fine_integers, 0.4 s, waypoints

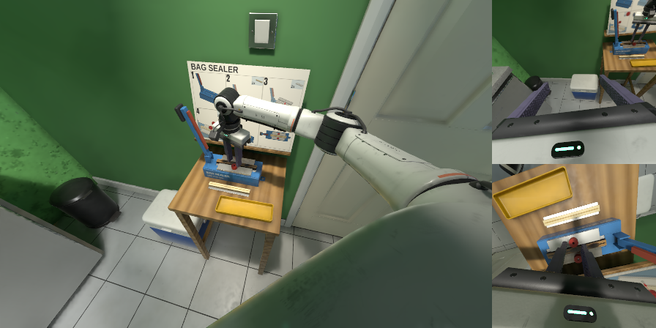R 585 -215 111, 6 -5 -100, 90 43 3, 36. L 383 426 340, 76 -37 -54, -46 -89 -4, 128. Base. Head -28 46. Camera 142 -37 581, 62 -32 -72, -46 -89 0
58512,-21483,11108,16339,25934,-244,3575,38328,42649,33987,25192,-6492,13916,12800,0,0,0,-4803,7985

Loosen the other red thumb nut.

59464,-22305,11373,25527,16352,473,3575,38326,42658,34005,25191,-6492,13921,12800,-4,1,-3,-4795,7982
